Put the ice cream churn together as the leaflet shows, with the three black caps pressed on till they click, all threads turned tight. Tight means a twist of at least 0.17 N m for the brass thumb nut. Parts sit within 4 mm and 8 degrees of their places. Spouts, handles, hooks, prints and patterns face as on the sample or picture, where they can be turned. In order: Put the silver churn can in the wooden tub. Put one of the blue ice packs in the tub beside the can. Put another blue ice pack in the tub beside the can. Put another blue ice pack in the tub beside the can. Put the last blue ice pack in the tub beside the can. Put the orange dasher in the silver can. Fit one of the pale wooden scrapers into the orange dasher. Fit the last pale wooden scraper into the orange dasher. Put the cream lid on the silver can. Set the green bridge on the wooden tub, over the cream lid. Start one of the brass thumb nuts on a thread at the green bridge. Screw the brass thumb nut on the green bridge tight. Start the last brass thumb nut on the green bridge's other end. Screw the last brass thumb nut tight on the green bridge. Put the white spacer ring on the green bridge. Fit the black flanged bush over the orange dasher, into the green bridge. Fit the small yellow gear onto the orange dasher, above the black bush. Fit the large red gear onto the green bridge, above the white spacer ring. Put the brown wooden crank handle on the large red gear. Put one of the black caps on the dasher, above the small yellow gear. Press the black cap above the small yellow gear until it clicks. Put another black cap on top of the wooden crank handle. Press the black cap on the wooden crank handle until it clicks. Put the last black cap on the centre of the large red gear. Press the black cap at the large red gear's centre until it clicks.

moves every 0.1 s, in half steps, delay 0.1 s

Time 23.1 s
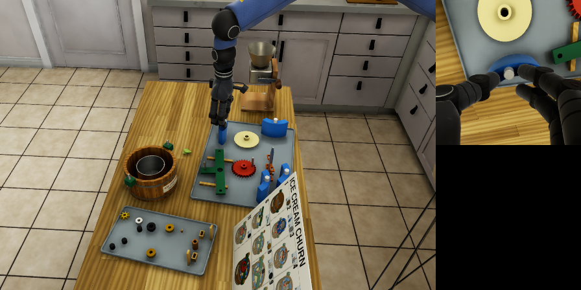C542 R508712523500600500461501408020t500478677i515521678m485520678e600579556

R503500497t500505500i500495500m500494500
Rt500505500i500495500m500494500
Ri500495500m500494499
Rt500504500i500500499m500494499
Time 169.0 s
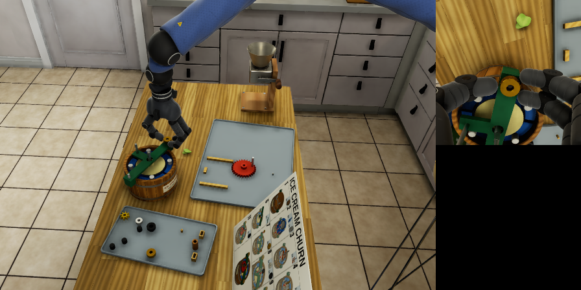C542 R462707485500600499595499468025t500475659i515523660m485523660e555564511

R502496494502396501500
R504496495500400500500
R503496497499402502500e490494481
R503496497499404502500
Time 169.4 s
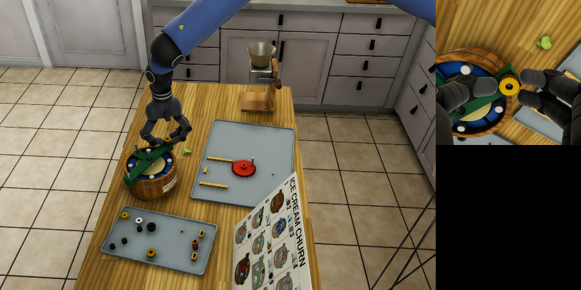C542 R462707484501600500590499543025t500475659i515523660m485523660e553556503

R503498497500404500500
R504496495500404500500
R505496497500404500500
R504496498500404503500
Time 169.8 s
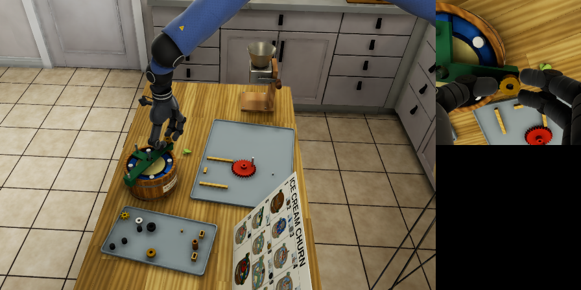C542 R462707484501600500541500591025t500475659i515523660m485523660e552555502

R503496497500404503500e499514507
R504498498500410500500e500524513
R504498498500420500500e500532518
R503498497500440500500e502534520
